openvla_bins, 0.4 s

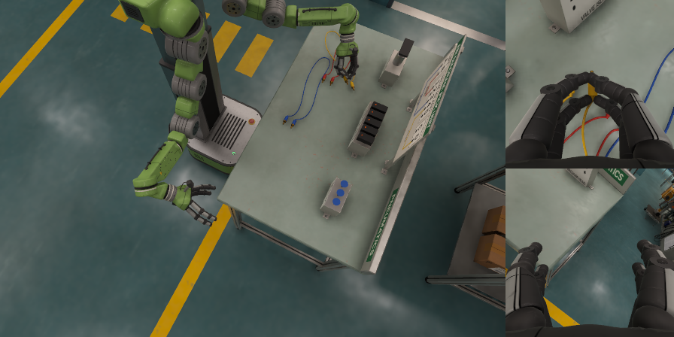R -160 139 1253, 83 32 45, 10 71 -69, 126, tips 18 -74 147, 18 74 147, -18 74 147, -18 -74 147. L 431 -427 1503, 14 84 52, -98 20 -6, 0, tips 18 2 146, 18 -6 148, -18 -4 146, -18 14 146. Base. Camera 1361, -1 -32 -95

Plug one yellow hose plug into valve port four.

128 128 128 128 128 128 255 128 128 128 128 128 128 128 128 128 128 128 128 110 164 102 128 114 89 0 128 128 128 128 128 128 128 128 128 128 128 128 128 128 128
